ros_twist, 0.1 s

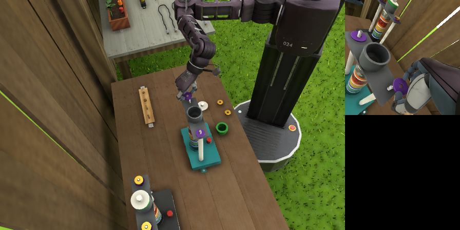R 474 -324 309, 0 0 -100, 88 -48 0, 18, tips 14 18 91, 14 59 92, 5 38 54, -9 35 48, -18 35 44. Base. Camera 1005 -42 1099, -45 -32 -83, -43 90 -10

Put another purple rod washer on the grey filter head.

twist: {linear: {x: 0.002, y: 0.022, z: -0.014}, angular: {x: -0.01, y: 0.00, z: 0.03}}
gripper: {position: 0.002}
thumb: {thumb_x: 0.000, thumb_y: 0.000, thumb_z: 0.000}
index: {index_x: 0.000, index_y: 0.000, index_z: 0.000}
middle: {middle_x: 0.000, middle_y: 0.000, middle_z: 0.000}
ring: {ring_x: 0.000, ring_y: 0.000, ring_z: 0.000}
little: {little_x: 0.000, little_y: 0.000, little_z: 0.000}
cmd_vel: {linear: {x: 0.000, y: 0.000}, angular: {z: 0.00}}
